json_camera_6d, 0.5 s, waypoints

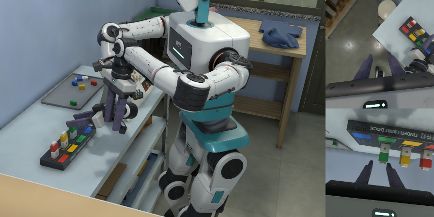R -358 48 1594, -88 16 45, -33 47 -82, 46. L -168 47 1322, -22 90 39, -55 -44 71, 50. Base. Camera 962, 4 -86 -50
{"right": {"position": [-0.358, 0.048, 1.594], "rotation": [0.336, 0.871, 0.359, -0.333, 0.467, -0.819], "gripper": 0.046}, "left": {"position": [-0.168, 0.047, 1.322], "rotation": [-0.804, 0.060, -0.592, -0.554, -0.440, 0.707], "gripper": 0.050}, "base": [0.000, 0.000, 0.000]}

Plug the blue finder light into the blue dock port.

{"right": {"position": [-0.412, -0.013, 1.672], "rotation": [0.394, 0.914, 0.102, -0.660, 0.358, -0.661], "gripper": 0.041}, "left": {"position": [-0.231, 0.021, 1.363], "rotation": [-0.580, 0.577, -0.575, -0.809, -0.328, 0.487], "gripper": 0.050}, "base": [0.000, 0.000, 0.000]}
